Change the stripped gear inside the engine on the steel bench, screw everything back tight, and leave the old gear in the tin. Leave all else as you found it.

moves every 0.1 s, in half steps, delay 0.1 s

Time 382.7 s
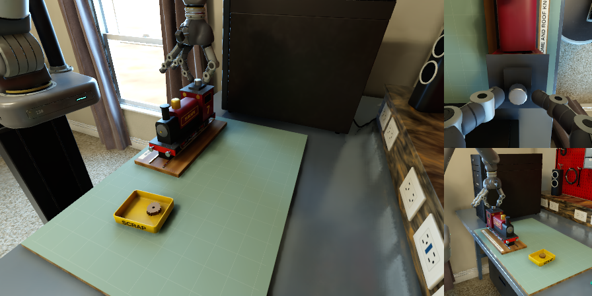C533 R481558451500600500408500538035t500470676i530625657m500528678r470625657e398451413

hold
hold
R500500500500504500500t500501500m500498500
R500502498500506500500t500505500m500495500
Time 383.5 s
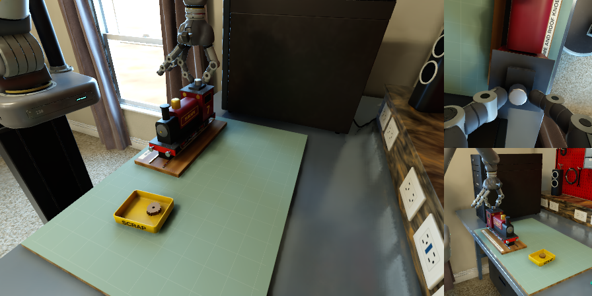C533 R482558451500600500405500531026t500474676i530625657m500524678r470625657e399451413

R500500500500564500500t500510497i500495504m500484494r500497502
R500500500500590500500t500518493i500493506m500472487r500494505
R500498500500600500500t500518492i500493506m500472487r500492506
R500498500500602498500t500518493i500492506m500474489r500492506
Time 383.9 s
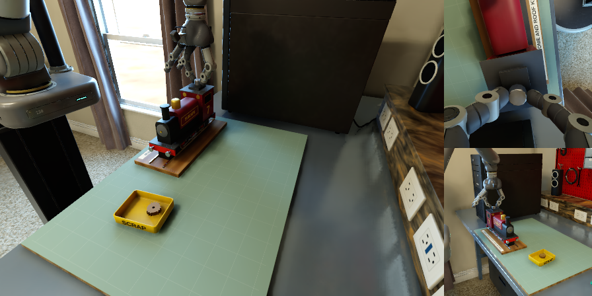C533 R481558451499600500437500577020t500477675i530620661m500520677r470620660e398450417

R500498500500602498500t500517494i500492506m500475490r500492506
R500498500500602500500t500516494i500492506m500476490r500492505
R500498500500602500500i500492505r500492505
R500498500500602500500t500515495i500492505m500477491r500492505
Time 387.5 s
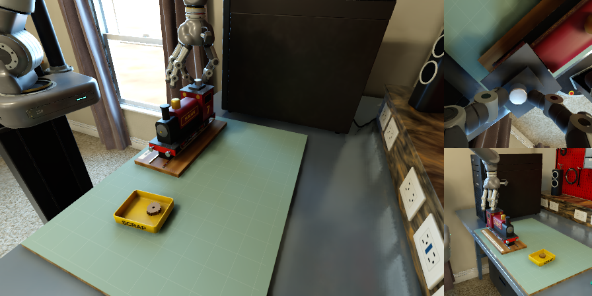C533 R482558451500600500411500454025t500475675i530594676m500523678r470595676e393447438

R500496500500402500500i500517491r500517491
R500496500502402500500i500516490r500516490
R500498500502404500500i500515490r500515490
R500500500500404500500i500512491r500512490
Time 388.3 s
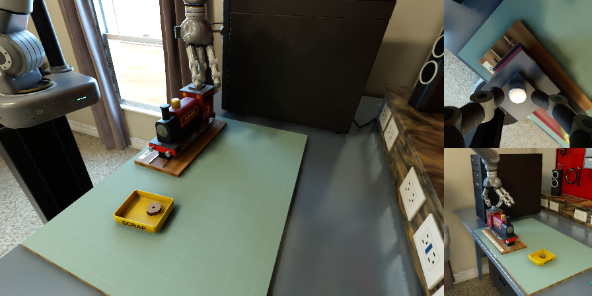C533 R482557451500600500541500409035t500470675i530623658m500528678r470622659e394447432

R500500500500402500500i500501499r500501499
R500500500500402500500r500502498
R500500500500402500500
R500500500500404500500
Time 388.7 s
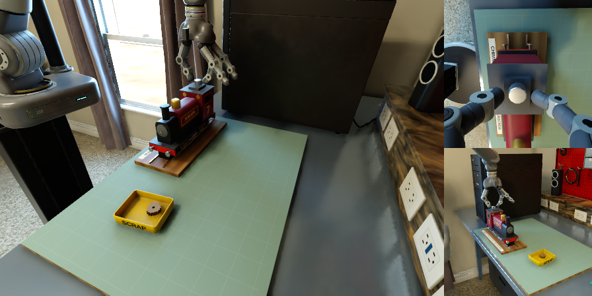C533 R482557451500600500593500462035t500470675i530625657m500528678r470623659e394447430

R500500500500404500500
R500500500500400502500
R500500500500398502500
R500500500500398500500
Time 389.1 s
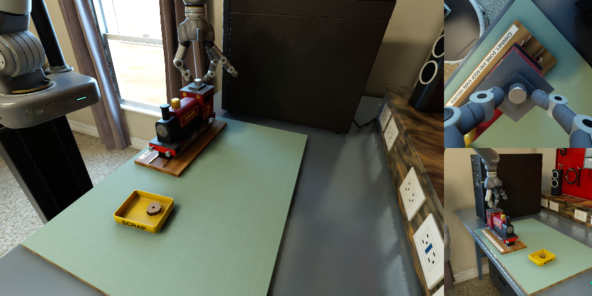C533 R482557451500600500593500537035t500470675i530625657m500528678r470623659e395448426

R498500500500400500500
R498500498500400500500
R500500500500398500500
R500500500500398500500
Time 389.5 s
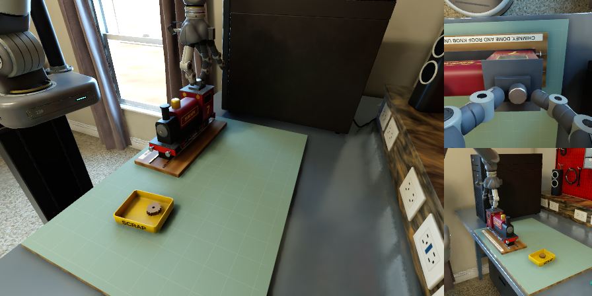C533 R482557451500600500530500595035t500470675i530625657m500528678r470623659e396448422

R500500500500398500500
R500500498500398500500
R500502500500400502500
R500504500500400502500
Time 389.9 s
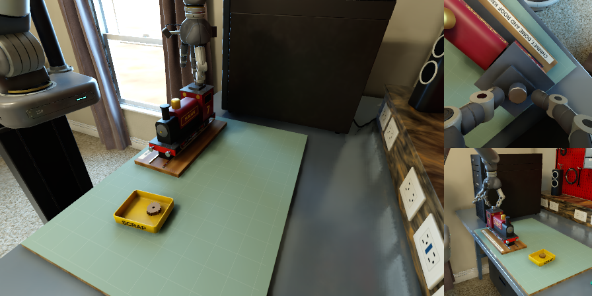C533 R482557451500600500453500588035t500470675i530625657m500528678r470623659e397449418

R500502500500398500500
R498502500500400500500
R498502500500430500500
R500500500500472500500
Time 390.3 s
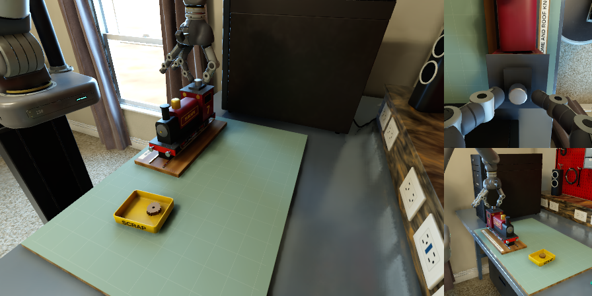C533 R481558451500600500408500538035t500470675i530625657m500528678r470623659e398451414

hold
hold
R500500498500504500500t500501501m500498500r500502498
R500502498502506500500t500504501m500495500
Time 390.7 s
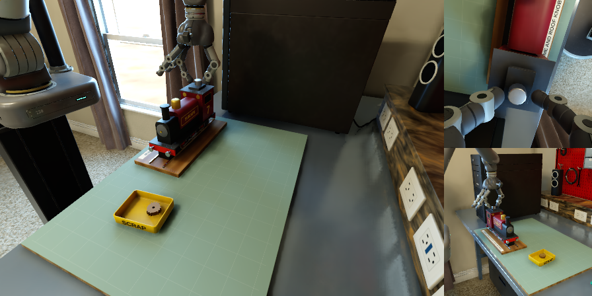C533 R481558451500600500404500527035t500470675i530625657m500528678r470623659e398451414

R500502500
R500500500500506500500t500505500m500495500
R500500500500520500500t500506500m500495500
R500500500500536500500t500507498i500498502m500491497r500502498
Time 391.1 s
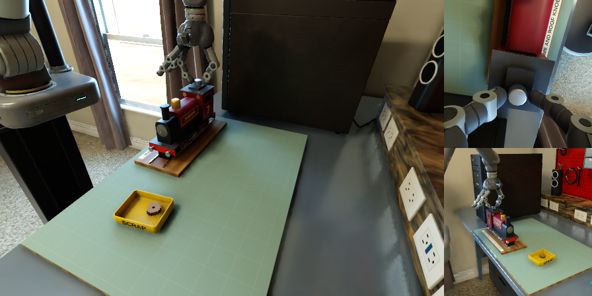C533 R481558451500600500405500530027t500473676i530625657m500523678r470622660e398451414

R500500500500564500500t500514495i500494505m500479492r500498501
R500500500500590500500t500517493i500493506m500474489r500494505
R500498500498600500500t500515494i500492506m500477490r500492506
R500498500498602500500i500492506m500478491r500494504
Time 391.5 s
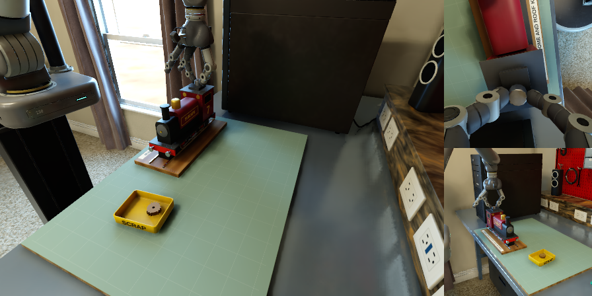C533 R482559451500600501429499571020t500477675i530620661m500520677r470617664e398450417

R500498500500602500500t500514495i500492506r500496503
R500498500500602500500i500492505m500479492r500499501
R500498500500602500500i500492505m500480492
R500498500500602500500t500513495i500492505
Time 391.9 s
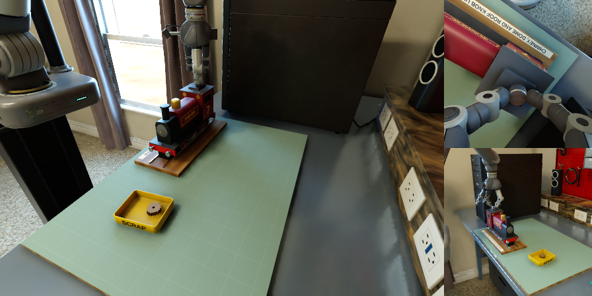C533 R482559451500600500501500600020t500477675i530611668m500520677r470608670e397449421

R500498500500602500500i500492505
R500498500500600500500i500492505m500481493r500499500
R500498500500600500500i500493504
R500498500498602500500
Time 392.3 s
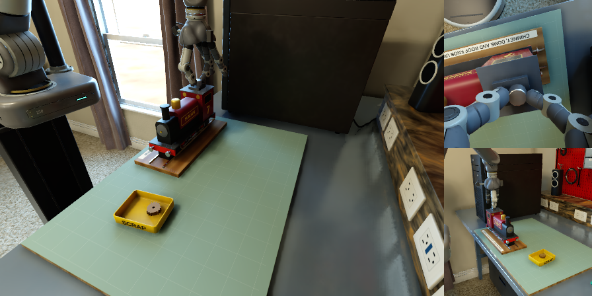C533 R482559451500600501572500570020t500477675i530601673m500520677r470608670e396448425

R500500500498602500500r500495503
R500500500500600500500t500513496r500493504
R500498498500598500500
R500498498500598500500
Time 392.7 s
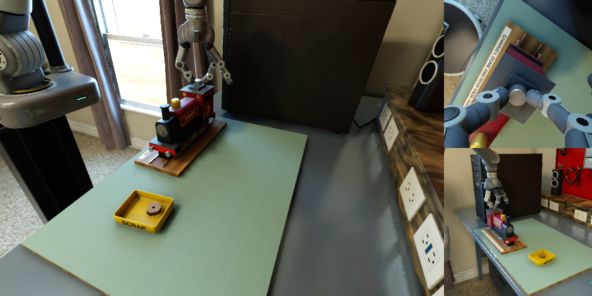C533 R482559451500600500600500499020t500477675i530597676m500520678r470604672e395448428

R500500500500598500500t500512495i500499500m500482493r500497501
R500500500500598500500t500512496m500483494
R500498500500598500500t500511496i500499500m500484494r500497501
R498498500500598500500i500498500r500496501
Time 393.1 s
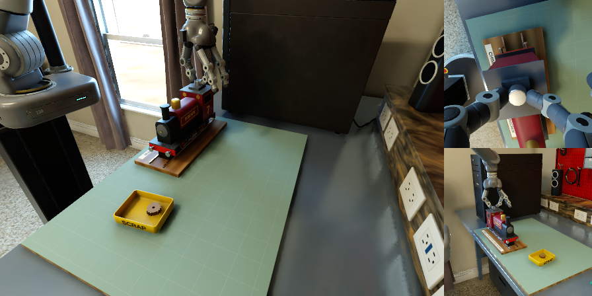C533 R482559451500600500571500430020t500477676i530596676m500520678r470599675e395448431

R498500500500598500500
R500500500500598500500m500484494r500498501
R500500500500596500500
R500500500500596500500
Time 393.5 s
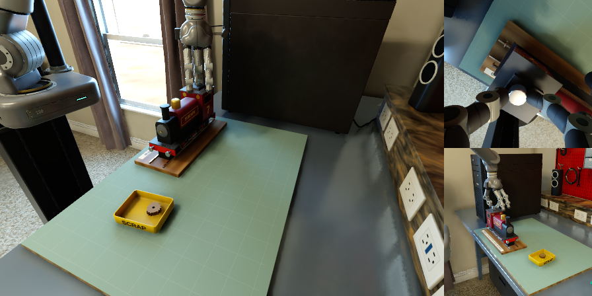C533 R482559451500600500503500400020t500477676i530594676m500520678r470595676e394447434

R500498500500598500500
R500500500500598500500
R500500500500598500500
R500498500500598500500
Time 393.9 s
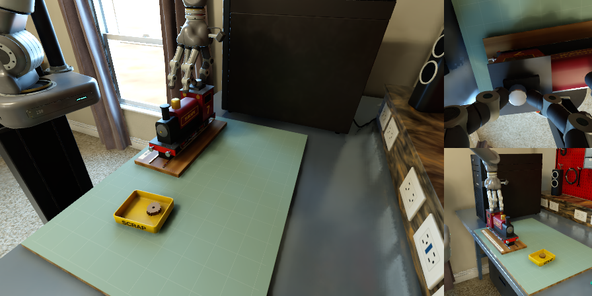C533 R482559451500600500434500425020t500477676i530594676m500520678r470595676e393447437

R500500500500596500500
R500500500500566500500
R500498500500526500500
R500500500500506500500
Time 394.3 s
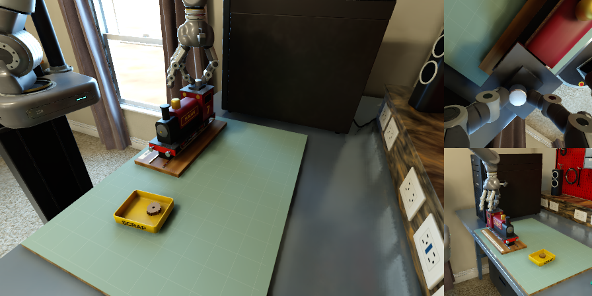C533 R482559451500600500402500481020t500477676i530594676m500520678r470595676e393447440

hold
Rt500509497m500486495
R500498500500498500500t500504499m500493498
R500498500500494500500t500499500m500501500
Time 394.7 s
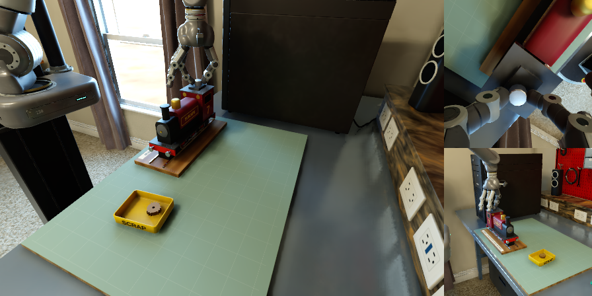C533 R482559451500600500401500484020t500477676i530594676m500520678r470595676e393447440

R500498500500484500500t500498500m500502500
R500498500500468500500t500497500m500503500
R500498500500442500500t500496500m500503500
R500498498500418500500t500495500i500511495m500505500r500511494
